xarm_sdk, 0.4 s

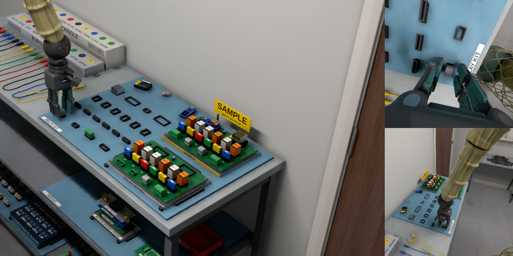R 634 -114 41, -1 0 -100, -100 5 1, 35. Base. Camera -365 -1565 1147, 63 54 -56, 68 -73 6
arm.set_servo_cartesian([634.5, -113.8, 40.8, 179.6, -0.1, -93.0])
arm.set_gripper_position(263)
base.move(0.0, 0.0, 0.0)

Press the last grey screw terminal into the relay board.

arm.set_servo_cartesian([634.8, -113.5, 42.5, 179.7, -0.1, -92.9])
arm.set_gripper_position(2)
base.move(-0.1, 0.0, 0.0)
